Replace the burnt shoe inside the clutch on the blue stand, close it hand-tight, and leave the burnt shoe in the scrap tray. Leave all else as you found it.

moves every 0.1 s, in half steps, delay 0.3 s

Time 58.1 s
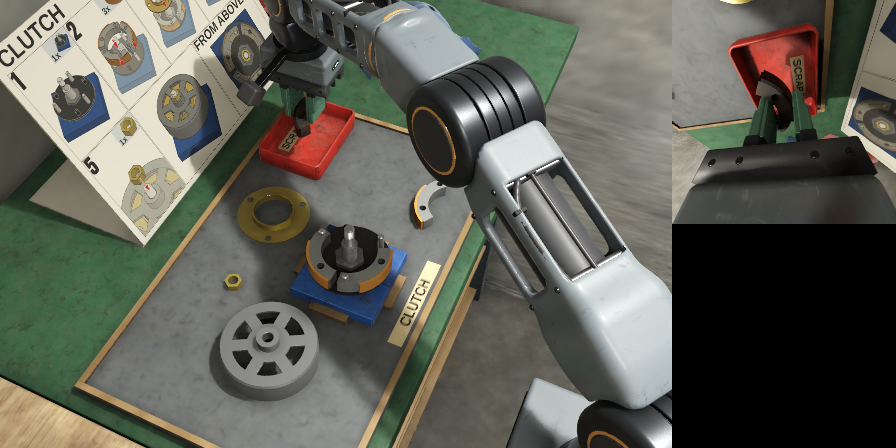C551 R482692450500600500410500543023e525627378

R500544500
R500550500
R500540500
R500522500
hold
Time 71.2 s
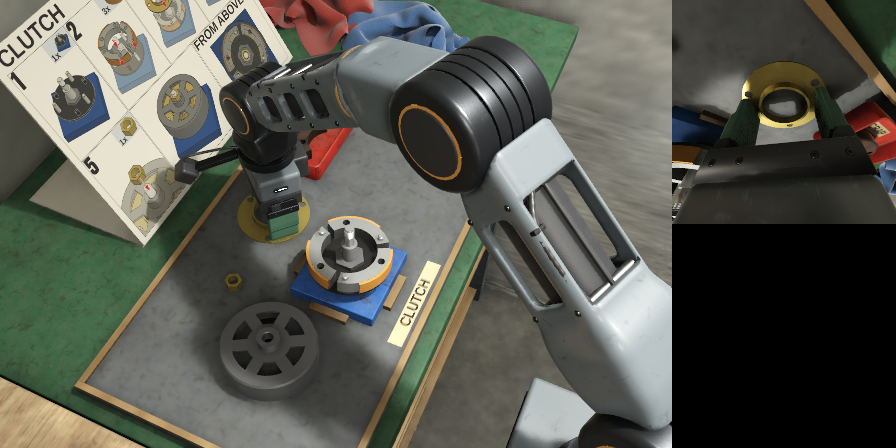C551 R472706416500600500462500593069e520610362

hold
R500500500500500500460
R500500500500500500490
R500500500500500500490
R500500500500500500490
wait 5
R500486500
R500466500
R500440500
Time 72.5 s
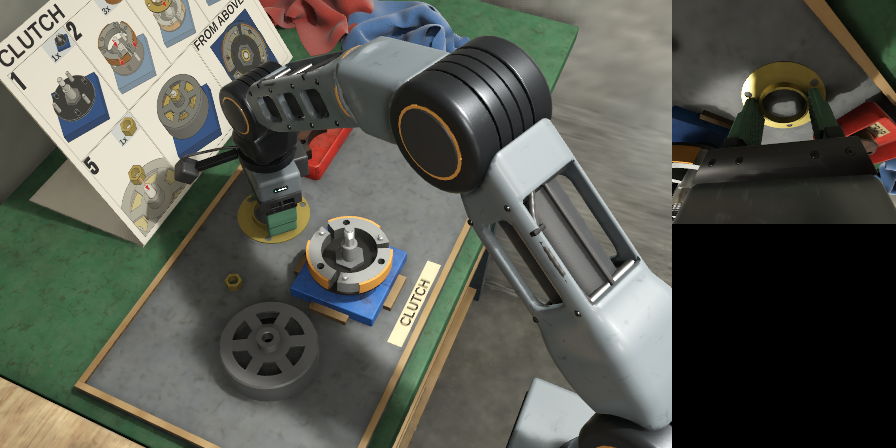C551 R472706416500600500462500593056e520610362

R501420498
R505412494
R513412487
R530422470
R548436451
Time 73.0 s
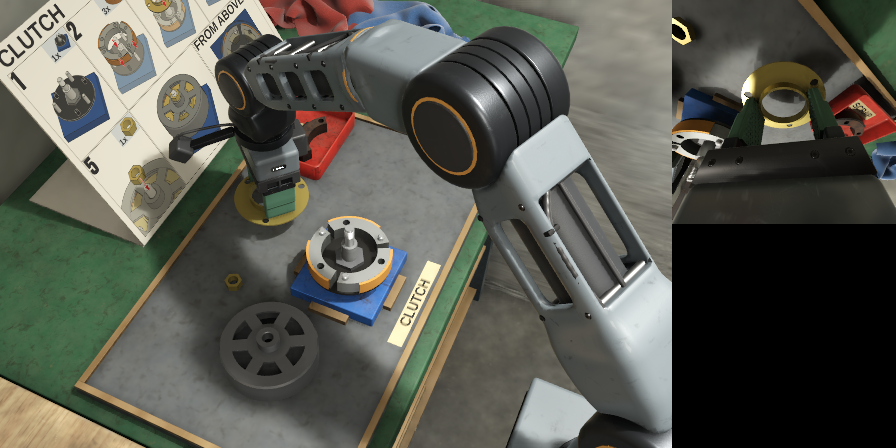C551 R472696416500600500462499593056e523605359

R564462434
R573486423
R576500423
R571514429
R546540453
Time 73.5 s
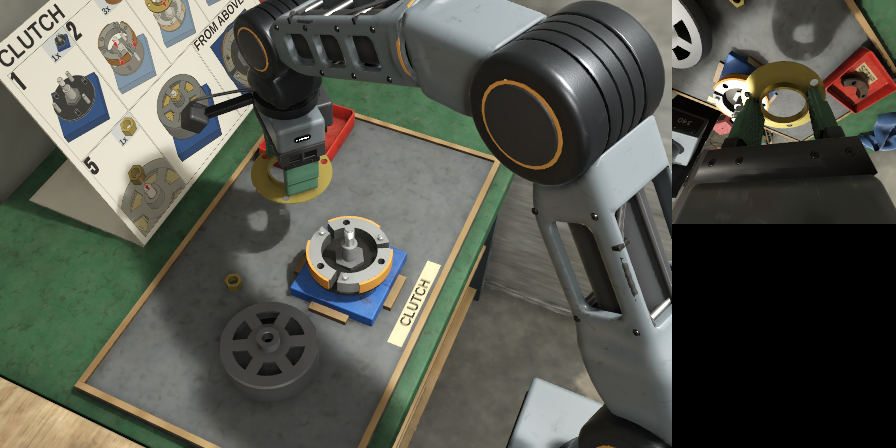C551 R482675405500600501462499593056e535591347

R521562478
R505560494
R501540498
R501518498
R500506500
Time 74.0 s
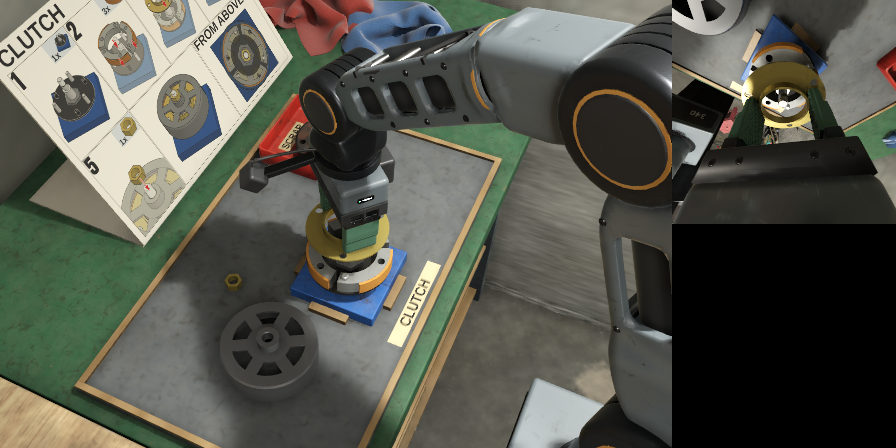C551 R497683390500600500462500593056e543584338

hold
hold
hold
hold
hold
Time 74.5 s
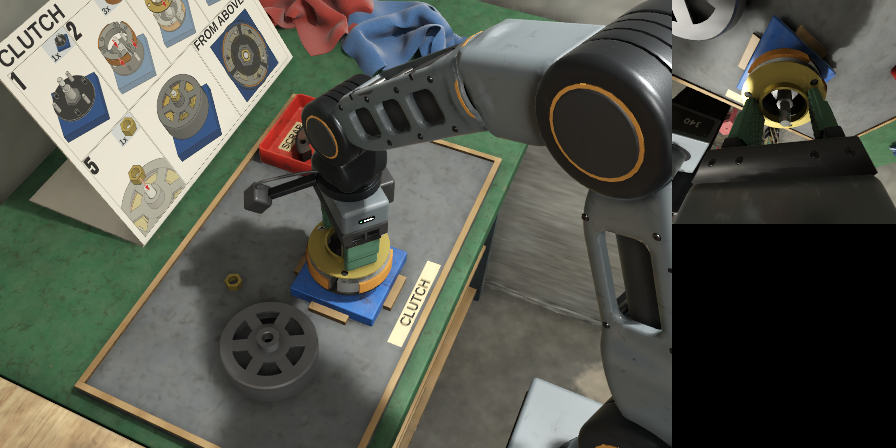C551 R497688390500600500462500593056e541586340

R502502501
R502506501
R500508500
R500508500
R500506500
R500506500
R500504500
hold
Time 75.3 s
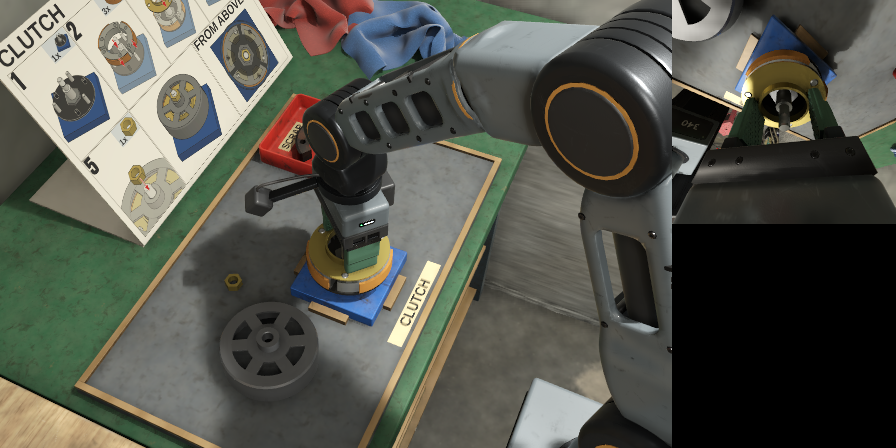C551 R497690390500600501462499593056e541586340

hold
R500502500500500500510
hold
hold
hold
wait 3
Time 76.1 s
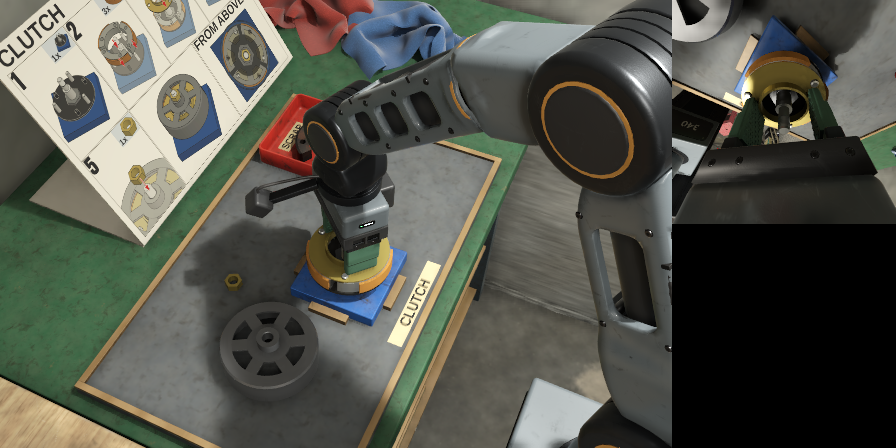C551 R497691390500600500462500593056e540586341

hold
R501484498
R500464497
R494440492
R484430479500500500476
R459450449
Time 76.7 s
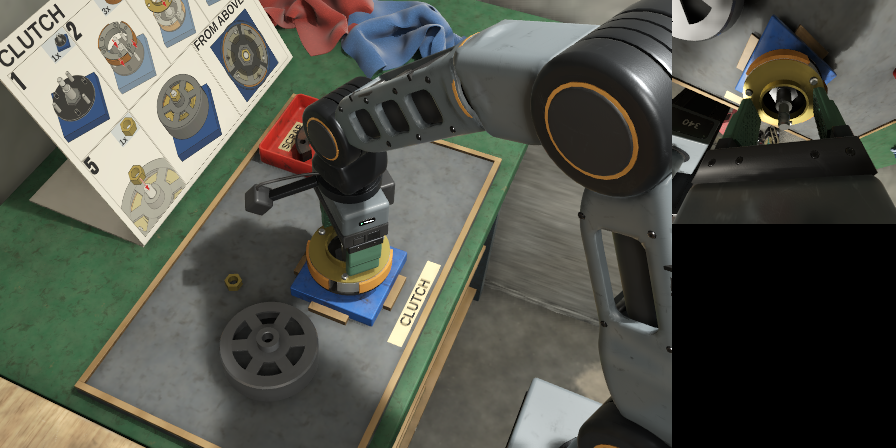C551 R497688390500600500462500593066e541586340

R434480420
R421500407
R424512410
R439534427
R457552449
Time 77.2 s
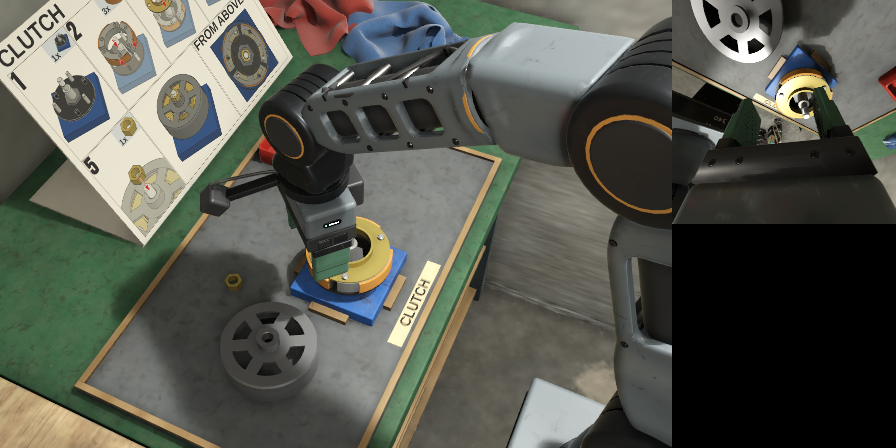C551 R486677377500600501462499593063e544583332

R477554474
R492544491
R498524499
hold
hold
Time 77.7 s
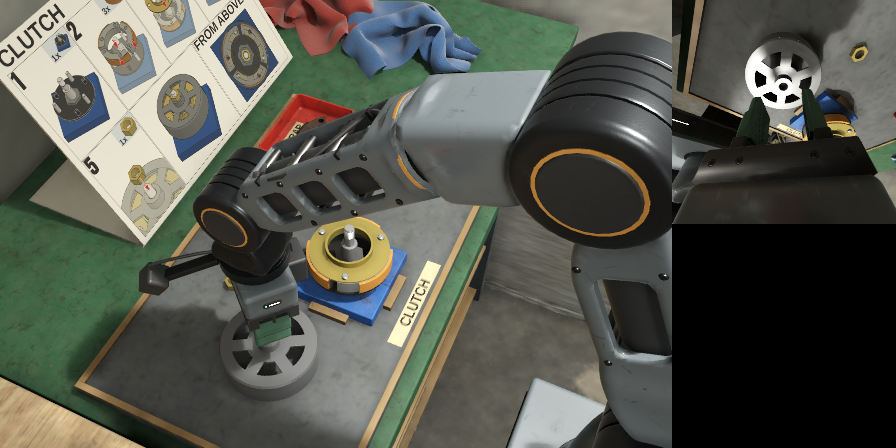C551 R474686363500600501462500593042e535585330

hold
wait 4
R500510500
R500522500
R500534500
R500538500
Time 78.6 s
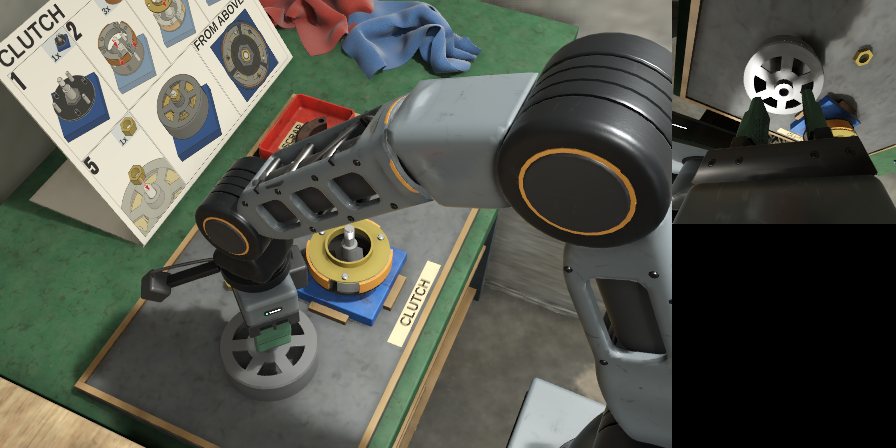C551 R474689362500600500462500593042e533586331

R500532500
R500520500
R500508500
hold
hold
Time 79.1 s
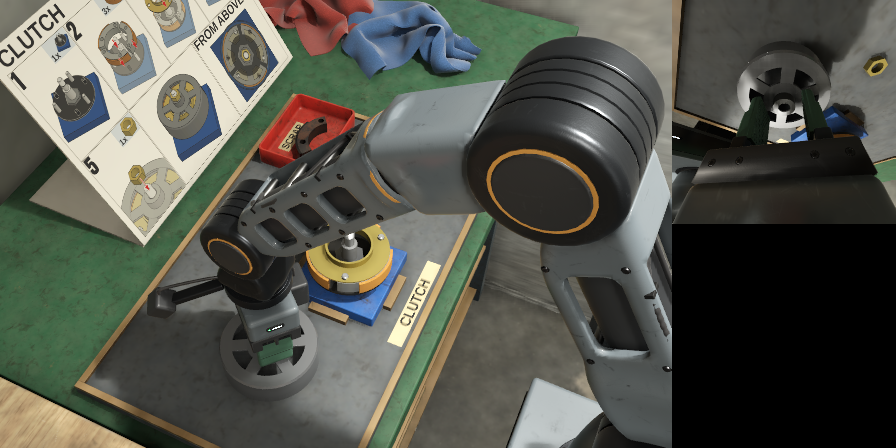C551 R474697362500600500462500593042e529589333

R500500500500500500460
R500500500500500500460
R500500500500500500460
R500500500500500500460
hold
hold
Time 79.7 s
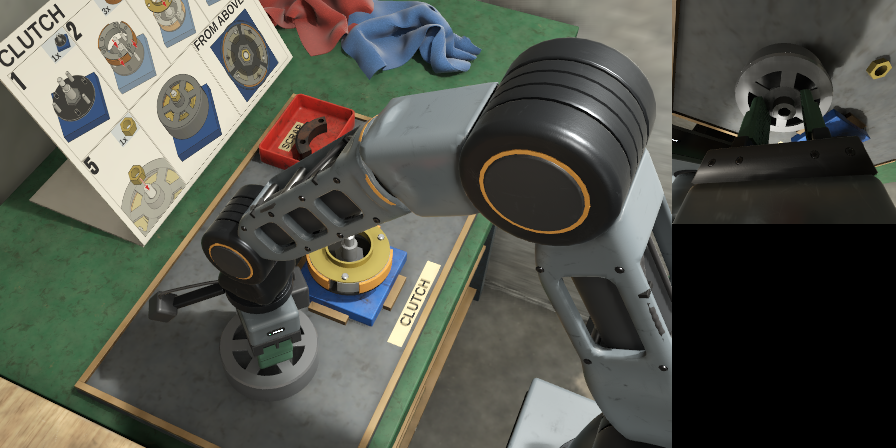C551 R474698362500600500462500593040e528589334

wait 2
R500486500
R502468501
R502442501
R502418501
R503410503
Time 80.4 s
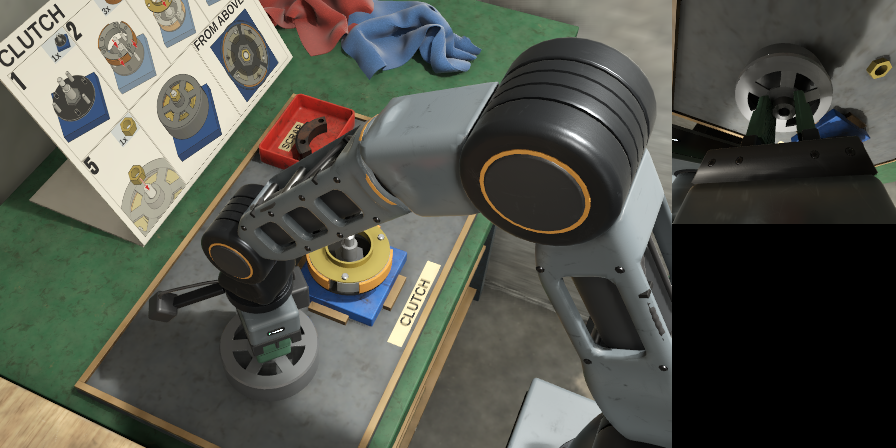C551 R474697362500600500462500593026e529589333

R510412510
R523422529
R539434547
R555458566
R566480580
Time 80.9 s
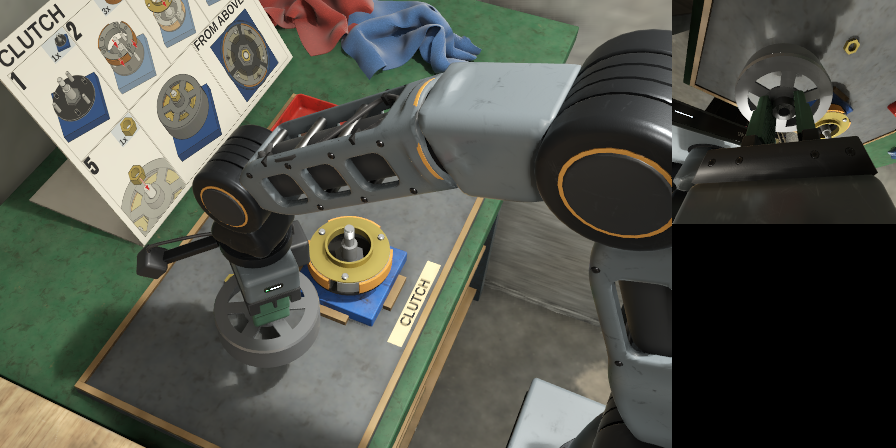C551 R475677363500600500462500593026e539583328

R570494585
R565504579
R547530556501500498500
R524552530
R508552512
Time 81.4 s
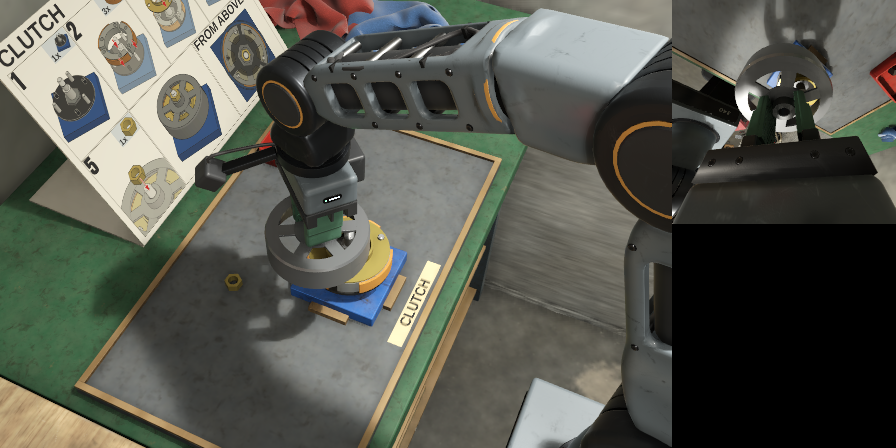C551 R489668379500600500462500593026e547582330

R502534504
R503516500
hold
hold
hold
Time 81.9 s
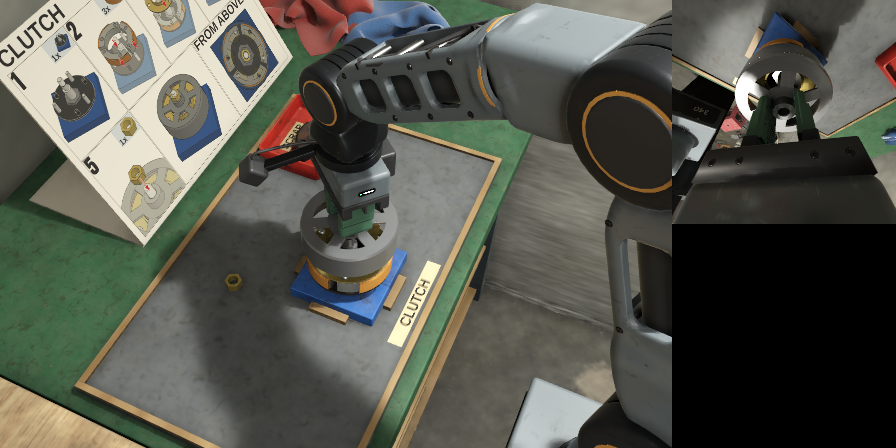C551 R497678390500600500462500593026e545584336

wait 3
R497502500
R497506500
R499508502
R500510500
R500514500
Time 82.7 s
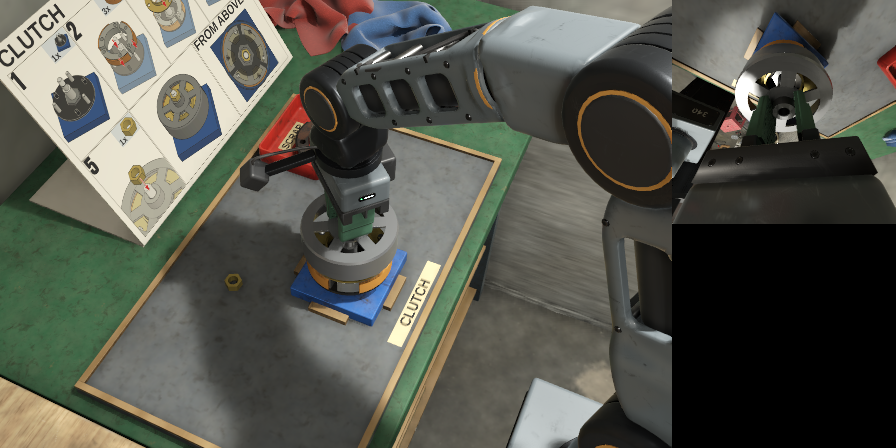C551 R497680390500600500462500593026e545584336

R500520500
R500522500
R500522500
R500516500
R500508500
